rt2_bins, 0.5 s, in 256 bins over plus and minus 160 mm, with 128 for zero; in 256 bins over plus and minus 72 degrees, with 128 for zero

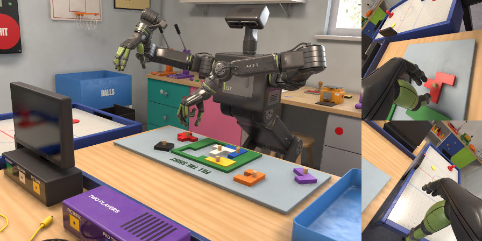R 515 -238 261, 0 0 -100, 100 0 0, 96, tips 15 -12 123, 21 106 124, 4 106 125, -13 107 122, -28 104 102. L 480 53 83, -1 1 -100, -69 72 1, 25, tips 15 -27 125, 23 -67 126, 6 -67 125, -10 -41 66, -21 -39 59. Base. Camera 1426 848 436, -72 -64 -27, -67 74 4

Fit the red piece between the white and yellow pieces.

0 128 128 128 128 128 128 0 128 128 128 128 128 128 128 128 128 128 128 128 128 128 128 125 117 121 129 128 136 189 128 128 128 128 128 128 128 128 128 128 128 128 128 128 128 128 128 128
